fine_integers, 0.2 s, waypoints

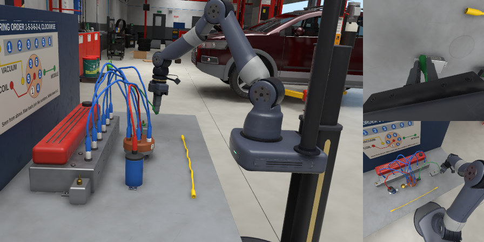R 480 -274 924, 8 5 -100, -45 89 1, 16. Base. Camera 456 1227 1293, -6 -96 -27, -100 5 6
47951,-27435,92352,-7012,29737,403,1564,0,0,0

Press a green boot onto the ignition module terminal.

49633,-25644,93222,-5873,27609,1039,0,7,4,-1
